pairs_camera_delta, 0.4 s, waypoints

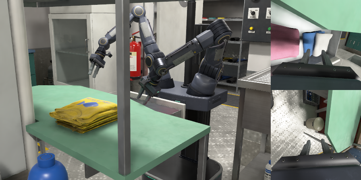R -275 -100 1779, -31 92 -26, -44 -38 -81, 37. L 36 51 1478, -39 73 56, -63 -66 41, 39. Base. Camera 1267, 0 -97 -26

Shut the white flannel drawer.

R: position x=+0 y=+0 z=+0 | L: position x=+47 y=-62 z=-43 rotation rx=-11.1 ry=+3.4 rz=-11.8 | base forward=+0 left=+0 turn_left=+0.0
